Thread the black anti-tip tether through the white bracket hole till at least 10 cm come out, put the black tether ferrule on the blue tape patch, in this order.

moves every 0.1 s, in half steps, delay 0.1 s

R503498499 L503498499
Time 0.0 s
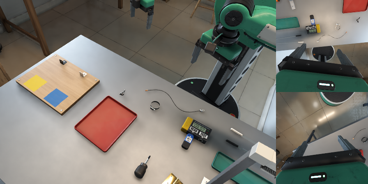C552 R511639467500600500562500422110e512596559 L565619365501600499437501578110e649576328

B504498502
B513493508
B525486516
B537481524
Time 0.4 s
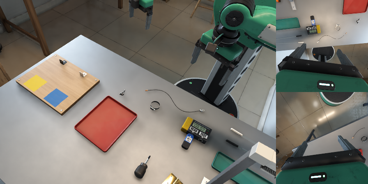C552 R508638464500600500563500423110e508596557 L564619363500600499436501577110e648576327

B545477528
B550475531
B550475532
B547476530
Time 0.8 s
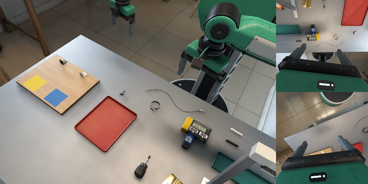C552 R487639446500600500570500428110e483596540 L551619351501600500429501571110e640576323

B539480525
B527485518
B516491510
hold
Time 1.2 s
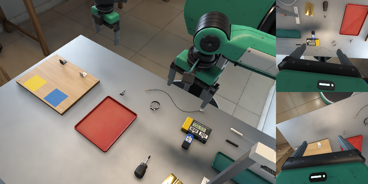C552 R473639431501600500574500433110e460596524 L544619341501600500425501566110e634576318

hold
hold
hold
hold
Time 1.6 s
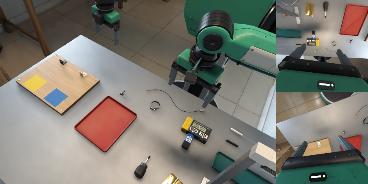C552 R474639431500600500575500433110e459596522 L545619341501600499425501566110e633576318

hold
hold
hold
R515508495500524500460
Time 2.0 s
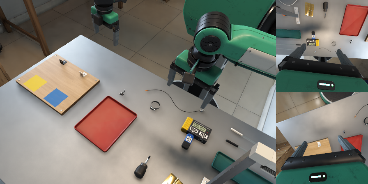C552 R473639431500600500574500433110e458596522 L544619341501600500425501566110e633576318

R529518486500550500460
R540526480500570500460
R549532477500584500462 L503500500
R553536476500592500500e492508459
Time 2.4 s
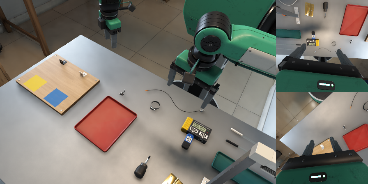C552 R480644428500600500542500409047e458597519 L544619341501600500425501566110e633576318

R556536476500596500500e492506456
R554534474500596500500e492510454
R554536474500598500500e494514451
R554536474499598499500e496512449
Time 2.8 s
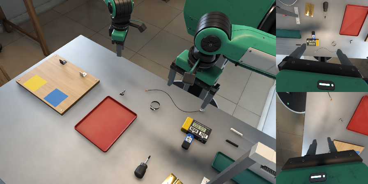C552 R491652422500600501473501404038e456599509 L544619341501600500425501566110e633576318

R556536476500596500500e497516445
R554534477500594500500
R553534476499596501500
R553534476500596500500
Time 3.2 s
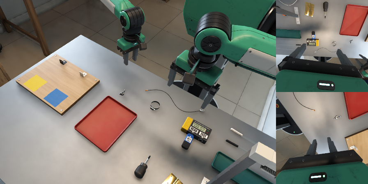C552 R502660417500600500417500445038e455602498 L544619341501600500425501566110e633576318

R553536476499596499500
R553536476500596500500
R553536476500596500500e511526439
R553536476500598500500
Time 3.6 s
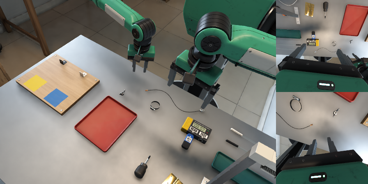C552 R513668411500600500401500512038e456609486 L544619341501600500425501566110e633576318

R553536476500598500500
R553534476500594500500
R553534476500592500500
R547530479500584500500
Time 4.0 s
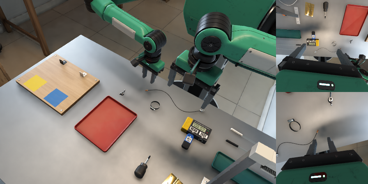C552 R524676405500600500433500575038e459616473 L544619341501600500425501566110e633576318

R539526482500574500500
R531520488500558500500e516524471
R522514491499542501500
R513508495499522501500
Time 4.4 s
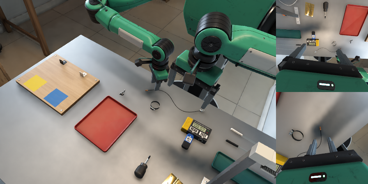C552 R532682401500600501477499597038e464624465 L544619340501600500425501566110e633576318

R506502500
hold
R500498503499500499500
hold
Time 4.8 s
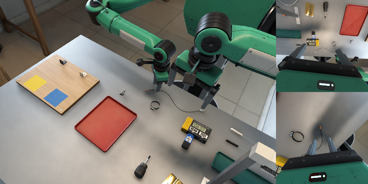C552 R533683401499600500483500599038e464625463 L544619340501600500425501566110e633576318

R501498501500500500500
R501498501500500500480
R501502501500502500500
R501506501500504500500
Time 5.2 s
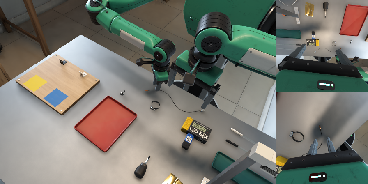C552 R533683401500600500484500599021e464625463 L544619340501600500425501566110e633576318

R503510503500506500500
R502510504500506500500
R502510504500506500500
R501508501500506500500
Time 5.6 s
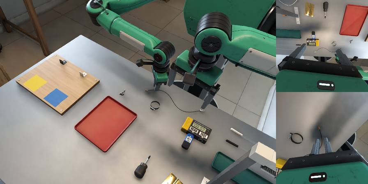C552 R533685401500600500488500599018e465627464 L544619340501600500425501566110e633576318

R501508501
R503510503500502500500
R503510503500502500500
R501508501
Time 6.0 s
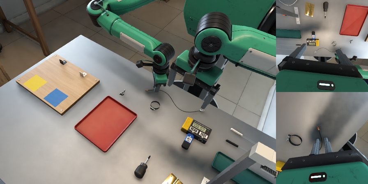C552 R533687402500600500490500600018e465628464 L544619340501600500425501566110e633576318

R501508501
R500510503
R501498501
hold
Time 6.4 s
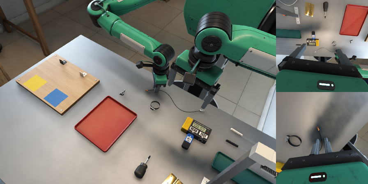C552 R533688401500600500491500600017e465629464 L544619341501600500425501566110e633576318

hold
hold
hold
hold
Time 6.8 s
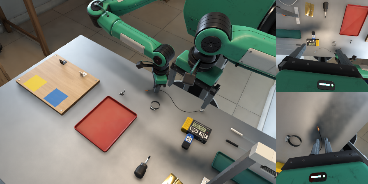C552 R533688401500600500491500600018e465629464 L544619340501600500425501566110e633576318

R500498503500500500482
hold
hold
hold
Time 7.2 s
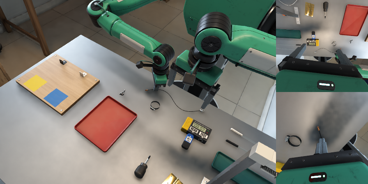C552 R533688402500600500491500600000e465629464 L544619340501600500425501566110e633576318

hold
R500500500
hold
hold
hold
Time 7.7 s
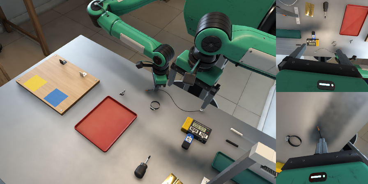C552 R533688401500600500491500600000e465629464 L544619340501600500425501566110e633576318

R490478510
R477454522
R457440537499494499500
R441440546499488499500
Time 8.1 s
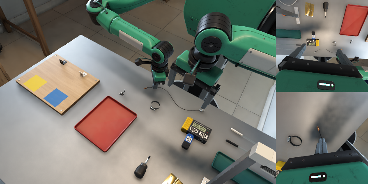C552 R531684403500600500491500600000e463626467 L544619340501600500425501566110e633576318

R427452552500480497500
R420468553503474494500
R413476555503470494500e483464608
R413480555503470494500e489464608
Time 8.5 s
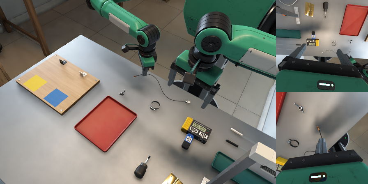C552 R516673414503600500477500597000e457618487 L544619341501600500425501566110e633576318

R413482558503470494500
R412482555503468494500
R410486552504468496500
R405488545505466494500
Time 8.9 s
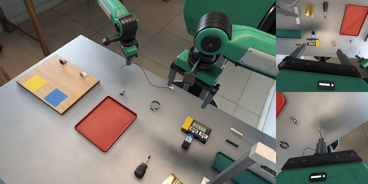C552 R497670426508600503456501590000e457611510 L544619341501600500425501566110e633576318

R405496531507466493500
R403506518508468491500
R401516503511474488500
R406522489515478487500e492506456
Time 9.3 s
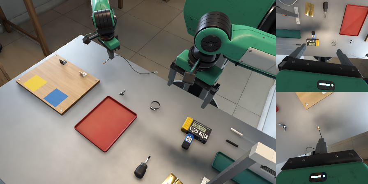C552 R476669434512599510435500576000e458609520 L544619341501600500425501566110e633576318

R422524478515482487500e490508438
R436524472512486490500e491510434
R453520475510490493500e494510442
R468514481507492496500
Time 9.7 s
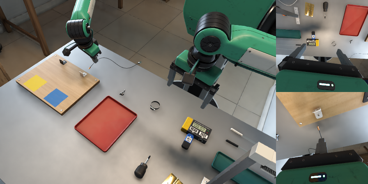C552 R457674430521595522426501567000e457611510 L544619341501600500425501566110e633576318

R484506491
R497500497501498501500
R503498500
hold
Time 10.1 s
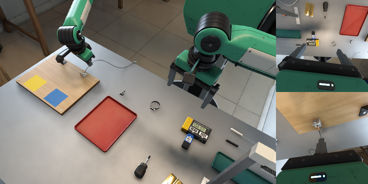C552 R453676428522594526423501564000e456612505 L544619341501600500425501566110e633576318

hold
hold
R503496500
hold
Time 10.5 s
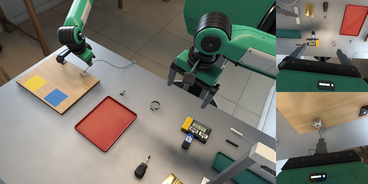C552 R453676428522594526423500564000e456612505 L544619341501600500425501566110e633576318

R504496501
hold
hold
hold
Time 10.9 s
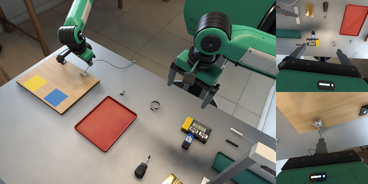C552 R453676428522594526423500564000e456612505 L544619341501600500425501566110e633576318

R501498499
R498500496
R496502493
R496502493
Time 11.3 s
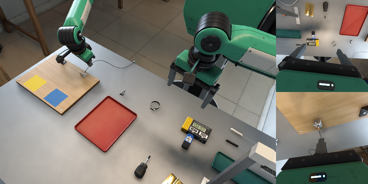C552 R453676427522594526423500564000e456612504 L544619341501600500425501566110e633576318

R497498494
R498494496
R498490496
R498490496
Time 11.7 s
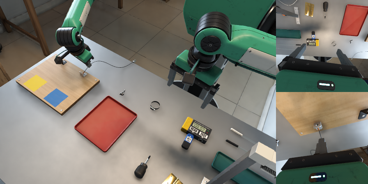C552 R451676426522594526423500564000e456612503 L544619341501600500425501566110e633576318

R497490494
R496488496
R497492497499500501500
R500500497496500504500
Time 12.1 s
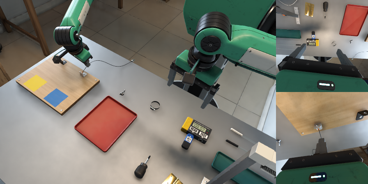C552 R450674425522594526423500564000e456611502 L544619341501600500425501566110e633576318

R500506494495500506500
R498506493492500506500
R498508493489500509500
R497508492488500510500
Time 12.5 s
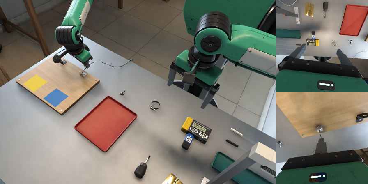C552 R450676423518596521423500564000e456611503 L544619341501600500425501566110e633576318

R497508492488500510500
R495506490486500512500
R495506490483500512500
R494504489483500512500
